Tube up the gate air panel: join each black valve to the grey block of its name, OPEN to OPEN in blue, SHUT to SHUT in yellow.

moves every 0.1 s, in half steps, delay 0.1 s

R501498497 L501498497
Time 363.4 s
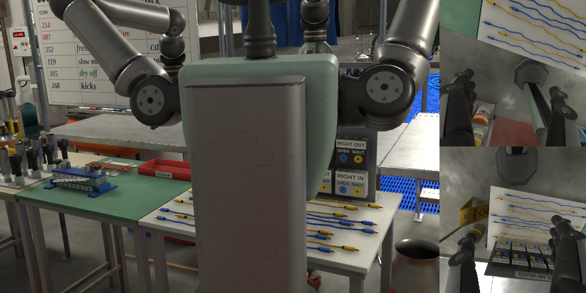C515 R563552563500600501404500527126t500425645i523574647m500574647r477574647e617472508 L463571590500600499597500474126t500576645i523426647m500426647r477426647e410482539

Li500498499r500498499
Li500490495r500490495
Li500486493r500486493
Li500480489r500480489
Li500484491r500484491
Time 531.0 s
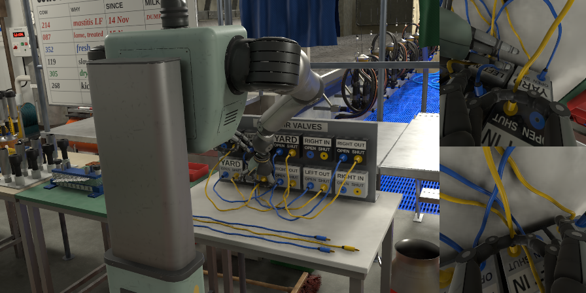C515 R531654669497586551418469547000t500490629i523578645m500506632r477578645e559549575 L504625683540590515414531540000t500509627i523422645m500497629r477423646e413528644

L499498492
L499498492
Lm500532468
hold
Lt500478483
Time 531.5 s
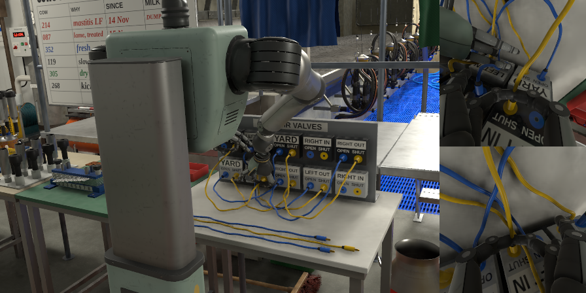C515 R531654669497586551418469548000t500490629i523578645m500506632r477578645e560548575 L504625683540590515414532539000t500509628i523422645m500497630r477423646e412528644

L499498492500502500500
L499498492505510496500
L499498492511516494500t500478482e491498499
L501498496513518494500
L504498499510516493500
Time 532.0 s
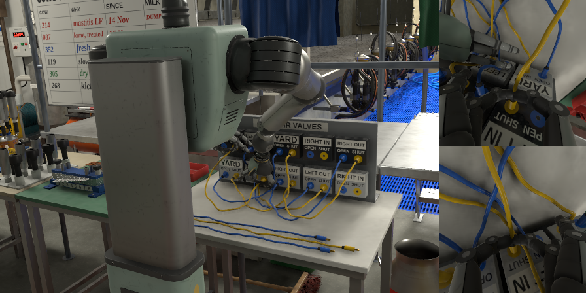C515 R531654669497586551418469548000t500490630i523578645m500506632r477578645e559548575 L504625683544588516419532549000t500509628i523422645m500497630r477423646e409527643

L508496504
L509494510502504499500
L511492515502502499500
L512492519
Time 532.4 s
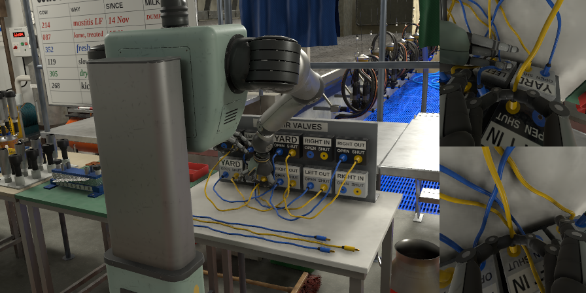C515 R531654669498586551418469547000t500490630i523578645m500506632r477578645e559548575 L504625683546587516422532553000t500509628i523422645m500497630r477423646e409528643

L514494519
R498498494 L517496520
hold
Rm500464462 L517492520t500479484
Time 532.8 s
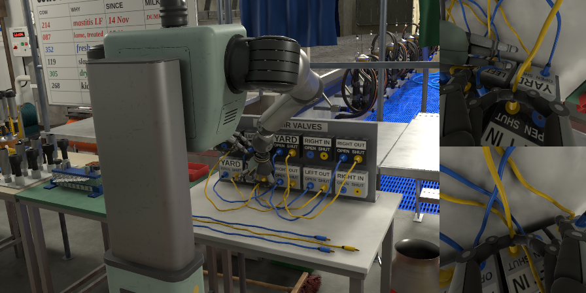C515 R531654669498586551417469547000t500490630i523578645m500506632r477578645e559549575 L504625683546587516422532553000t500509627i523422645m500497629r477423646e409528643

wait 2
L512492511
L509492501
L505494496
L504496492
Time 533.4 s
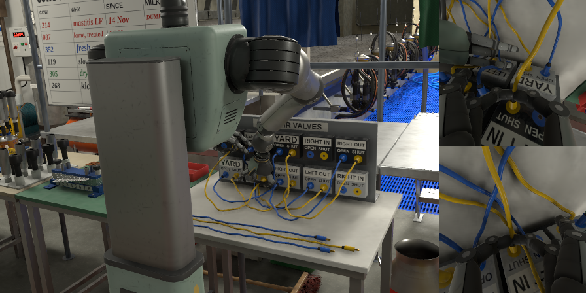C515 R531654669497586551418469547000t500490630i523578645m500506632r477578645e559548575 L504625683547587517422532553000t500509628i523422645m500497630r477423646e408528643

L504496492t500478483
Rt500524479 L504496492
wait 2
Rt500522482i500502499m500467467r500502499 Lt500481485i500498499m500529472r500497498
R500494494t500510490i500510495m500482483r500511494 L501496491t500492493i500488494m500514487r500487493
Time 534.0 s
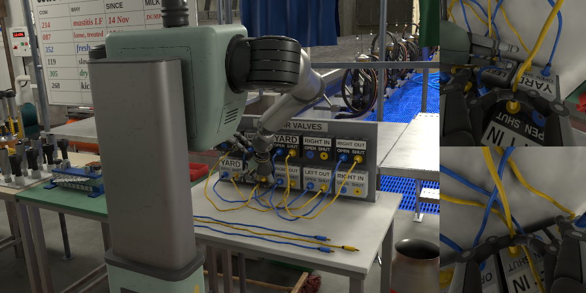C515 R531654669497586551418469547000t500490630i523578645m500506632r477578645e560548575 L504625683547587517422532553000t500509628i523422645m500497630r477423646e407528643

R499494492t500496498i500516491m500504495r500518490 L501494491t500506500i500484491m500493498r500483490
R499494490t500490500i500519488m500513498r500518489 L499494490t500511502i500481488m500484500r500482489
R496490487t500489501i500516489m500514498r500516489 L496492489t500512502i500484489m500483501r500485489
R498484486t500489500m500512500r500515487 L491490484t500511501i500489492m500486500
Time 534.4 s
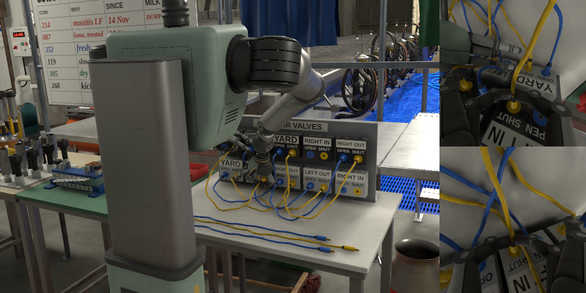C515 R531654668497586551418469548009t500485629i523595635m500512630r477594636e561548575 L504624682547587516422533553009t500515628i523406635m500488630r477405636e407527643

R499480484t500494500i500505496m500505501r500513488 L489484485t500505500m500495501r500494495
R497478476t500499500m500500501r500510490 L484482482t500501500m500500501
R487464458501502502500e532470494 L475484466500498500500t500498500m500502500
R476450436t500502500 L465490448500496500500m500502500e461492489
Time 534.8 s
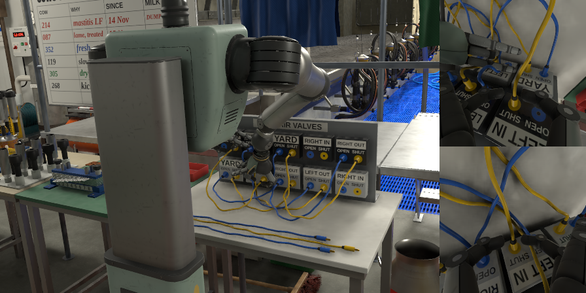C515 R530651664497586551418469548024t500478629i523602629m500520631r477606626e566543574 L501621679547587517422532553024t500522629i523397629m500480631r477398629e401526641

R472442425500504500500r500503497 L460498433500496500500t500499500
R470438419498506501500r500501498 L457506425501494502500
R473442416498508501500r500499500 L455514426499492503500
R483452413498510501500r500499501e529474485 L455520430499488503500
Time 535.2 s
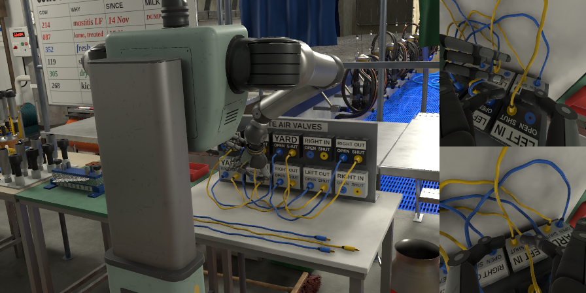C515 R523638648499586550419470551021t500480629i523602629m500519631r477607625e575535570 L491622665546587519419532550021t500520629i523397629m500481631r477397629e390526637

R497468406496514501500r500499502e526480483 L450522436499482503500
R513478401496518501500r500499501e531484480 L446520444497478503500
R527488401496522499500r500497503 L445520452497476505500
R538498402493524498500 L447518458497474505500
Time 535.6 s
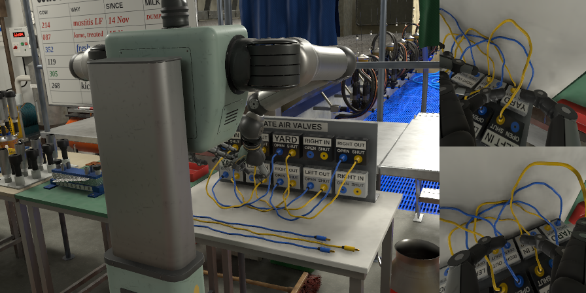C515 R524632628504587549426470560021t500480629i523602629m500519631r477603628e582531566 L480627652541588523413531538021t500520629i523397629m500481631r477397629e382529633

R545506404493524498500r500501499 L447518466497472505500e481506487
R549510409494524500500r500503497 L449518472497470505500e485502492
R550514415494526500500 L450518476497470505500e489504493
R553518416495526497500 L451518478498470507500e492508496
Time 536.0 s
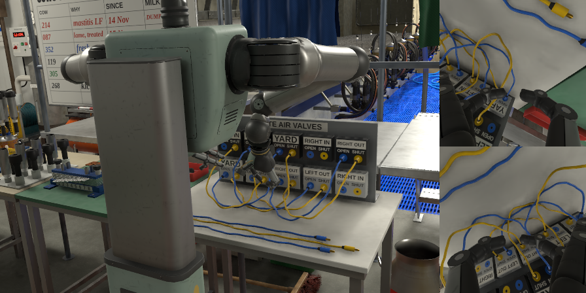C515 R534633608513589543438473574021t500480629i523602629m500519631r477601631e589533559 L468632646532590530405528517021t500520629i523397629m500481631r477397629e377530630

R555518415495526497500 L452516482498468507500e497508499
R555520417493528498500 L452516482497466505500e501502502
R551520423493528498500 L456514480497466505500e508502506
R546520428493528498500 L458514482498466507500
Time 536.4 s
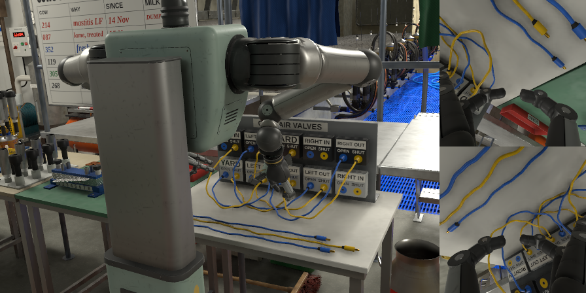C515 R545638590522591536454477586021t500480629i523602629m500519631r477601631e594536553 L457636642520591535403524493021t500520629i523397629m500481631r477397629e377531630

R544520434493530498500 L463516482498466507500
R538522442494530500500e508512485 L468514485498466507500
R534522449494530500500 L473514488496464508500
R529520459493530498500 L478510490496464508500
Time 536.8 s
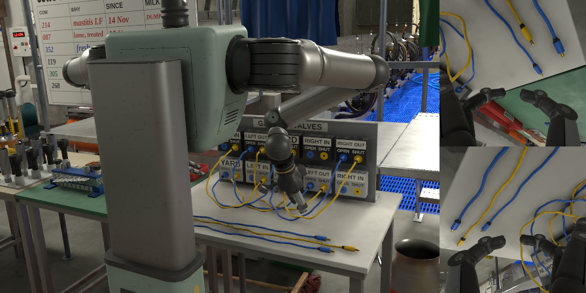C515 R555642576529592526475481595021t500480629i523602629m500519631r477601631e596539549 L449639639506593537407519468021t500520629i523397629m500481631r477397629e383533633

R523522467493530498500 L483508493498466507500
R519522473495528497500 L486510494497464505500
R516522478495528497500 L487510494497464505500
R514522483494530500500e488502514 L490512495498464507500
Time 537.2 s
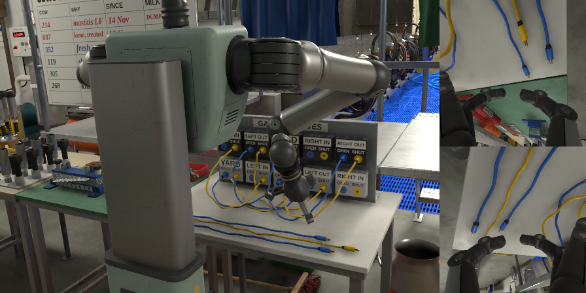C515 R560647569535592515496485599021t500480629i523602629m500519631r477601631e595543549 L445641638492593535419515444021t500520629i523397629m500481631r477397629e393536637

R513522489494530500500e486488523 L492518496496464508500
R516520497494528500500e486494517 L492524496496464508500
R516518503494526500500e495506504 L492532496498468507500
R515518508496524499500e494512502 L495538497499472504500
